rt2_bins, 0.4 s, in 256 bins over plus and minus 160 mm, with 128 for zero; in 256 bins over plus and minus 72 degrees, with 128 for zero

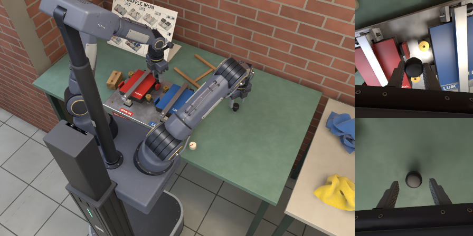R 577 -295 881, 0 0 -100, 87 -49 0, 58. L 428 65 1010, 0 0 -100, -34 -94 0, 34. Base. Camera -463 -579 2096, 53 32 -79, 50 -86 -1

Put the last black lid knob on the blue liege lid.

0 128 129 110 128 128 128 121 128 128 128 128 128 128 253 128 128 128
